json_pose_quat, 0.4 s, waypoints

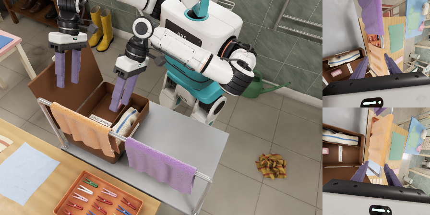R 632 -91 423, 44 26 -86, 82 29 50, 60. L 561 107 423, 51 7 -86, 81 29 50, 61. Base. Camera 829 547 1066, -44 -42 -79, -72 69 4
{"right": {"position": [0.632, -0.091, 0.423], "rotation": [0.109, 0.546, 0.795, 0.241], "gripper": 0.060}, "left": {"position": [0.561, 0.107, 0.423], "rotation": [0.191, 0.567, 0.780, 0.183], "gripper": 0.061}, "base": [0.000, 0.000, 0.000]}

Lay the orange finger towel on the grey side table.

{"right": {"position": [0.685, -0.070, 0.407]}, "left": {"position": [0.615, 0.123, 0.406]}}
